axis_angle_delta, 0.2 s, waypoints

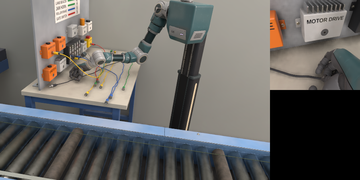R 600 -336 856, 53 11 -84, 20 -98 -1, 14, tips 17 26 106, 17 68 108, 6 43 74, -10 40 67, -22 39 59. Base. Camera 1139 989 1486, -56 -71 -43, -81 58 9

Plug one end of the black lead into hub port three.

position: 0.0 0.0 0.1; rotation: 0.58 0.81 0.04 0.1; gripper: 2.2; thumb: -0.1 -0.6 0.0; index: -0.1 0.5 0.0; middle: 0.0 0.0 0.0; ring: 0.0 0.0 0.0; little: 0.0 0.0 0.0
base: 0.0 0.0 0.0
